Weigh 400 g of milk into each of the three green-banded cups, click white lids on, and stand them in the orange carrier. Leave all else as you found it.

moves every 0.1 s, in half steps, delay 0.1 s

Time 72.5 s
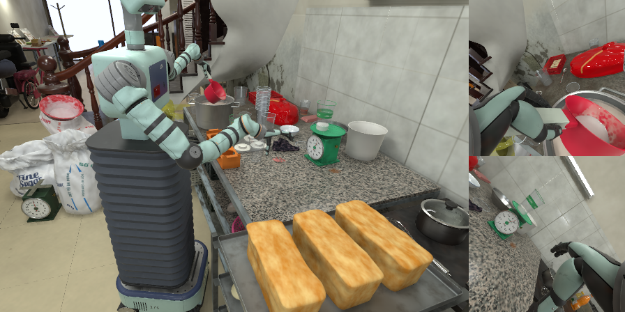C528 R553623505546589502584456531081t513477596i518601597m503601598e466601438 L457592716525596489466498406027t513481605i517442606m504442605e409574636

L488488501498500492500t501481495i500513496m499506498
L492492500498498494500
hold
hold
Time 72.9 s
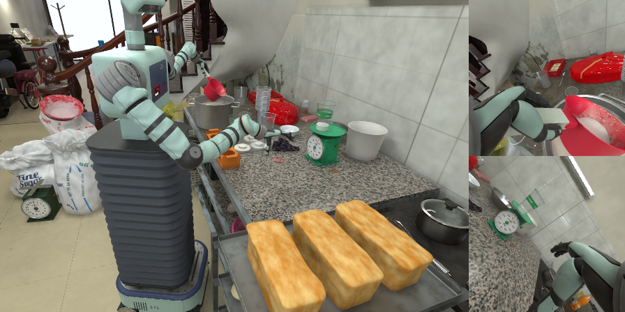C528 R553623504546589502584456531081t513477596i518601597m503601598e466601438 L454590717532594486466498406027t513481605i517442606m503442605e408572636

hold
hold
hold
L499494496
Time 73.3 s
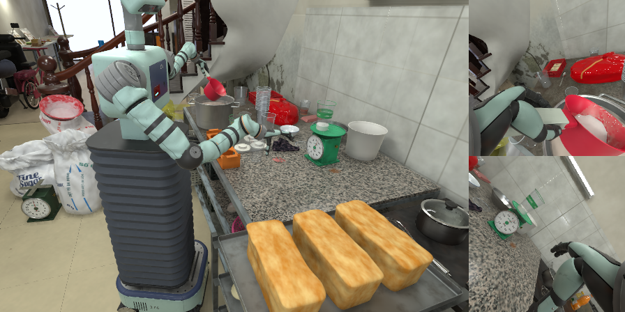C528 R553623505546589502584456531081t513477596i518601597m503601598e466601438 L454590717532594486466498406026t513481605i518443606m503442605e408572636

L501494496
hold
hold
hold
